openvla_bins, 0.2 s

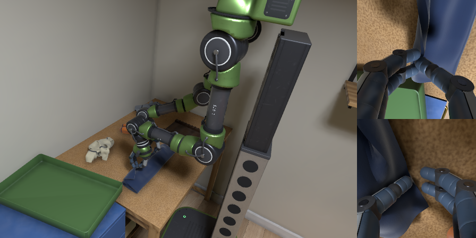R -156 189 1414, -11 85 52, -87 -34 37, 11, tips 0 -14 145, 12 13 147, -12 14 147. L -210 226 1180, -37 70 61, 79 58 -20, 0, tips 0 7 145, 12 -4 147, -12 -3 146. Base. Camera 939, 13 -84 -52

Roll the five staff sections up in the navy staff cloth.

130 128 127 128 128 128 6 128 130 128 128 125 128 128 125 128 128 128 128 128 128 128 0 128 128 128 128 128 128 128 128 128 128 128 128
